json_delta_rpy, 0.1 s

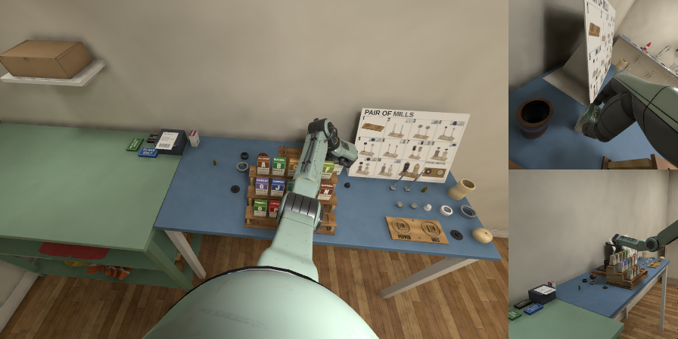R 775 -306 81, 12 -5 -99, 5 -100 5, 23, tips 19 27 149, 19 85 150, 8 53 79, -13 50 71. Base. Head 5 50. Camera 108 6 808, 64 5 -77, 8 -100 0

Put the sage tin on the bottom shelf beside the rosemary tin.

{"arm": {"position": {"x": -5.5, "y": -2.5, "z": 7.4}, "rotation": {"roll": -0.1, "pitch": 0.0, "yaw": 4.0}, "grip": 0.07, "thumb": {"thumb_x": 0.0, "thumb_y": -1.6, "thumb_z": 0.0}, "index": {"index_x": -0.2, "index_y": 2.1, "index_z": 0.1}, "ring": {"ring_x": 0.0, "ring_y": 0.4, "ring_z": -1.0}}}
